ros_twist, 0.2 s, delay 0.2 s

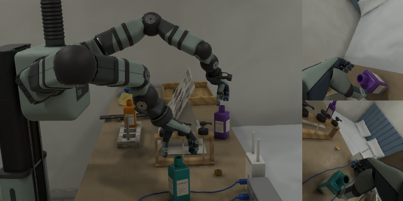R 450 -171 158, -1 0 -100, 91 41 -1, 68, tips 13 -1 105, 18 80 105, 3 79 105, -10 80 102. L 610 366 163, 0 0 -100, -46 -89 0, 67, tips 13 0 104, 18 -80 105, 3 -80 105, -10 -80 102. Base. Camera 505 -1255 603, -11 96 -26, 99 11 -5

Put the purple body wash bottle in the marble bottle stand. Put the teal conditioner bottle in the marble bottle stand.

right_twist: {linear: {x: 0.002, y: -0.005, z: -0.107}, angular: {x: 0.00, y: 0.00, z: 0.04}}
right_gripper: {position: 0.068}
right_thumb: {thumb_x: 0.000, thumb_y: 0.000, thumb_z: 0.000}
right_index: {index_x: 0.000, index_y: 0.000, index_z: 0.000}
right_middle: {middle_x: 0.000, middle_y: 0.000, middle_z: 0.000}
right_ring: {ring_x: 0.000, ring_y: 0.000, ring_z: 0.000}
left_twist: {linear: {x: 0.003, y: -0.005, z: -0.113}, angular: {x: 0.00, y: 0.00, z: 0.00}}
left_gripper: {position: 0.068}
left_thumb: {thumb_x: 0.000, thumb_y: 0.000, thumb_z: 0.000}
left_index: {index_x: 0.000, index_y: 0.000, index_z: 0.000}
left_middle: {middle_x: 0.000, middle_y: 0.000, middle_z: 0.000}
left_ring: {ring_x: 0.000, ring_y: 0.000, ring_z: 0.000}
cmd_vel: {linear: {x: 0.000, y: 0.000}, angular: {z: 0.00}}
